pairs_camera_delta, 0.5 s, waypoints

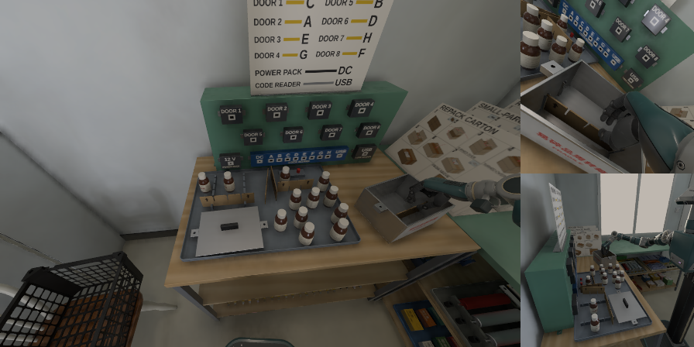R 538 101 597, -6 65 75, -39 -71 59, 12, tips 15 33 124, 24 60 125, 6 61 125, -10 40 65, -21 40 59. Base. Camera 580, 0 -73 -69

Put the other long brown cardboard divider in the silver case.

position x=-92 y=-46 z=-32 rotation rx=-0.6 ry=+2.9 rz=+1.9 grip=+2 thumb thumb_x=+0 thumb_y=-1 thumb_z=+1 index index_x=+0 index_y=+1 index_z=+1 middle middle_x=+0 middle_y=+1 middle_z=+0 ring ring_x=+0 ring_y=+0 ring_z=+0 little little_x=+0 little_y=-1 little_z=+1 | base forward=+0 left=+0 turn_left=+0.0
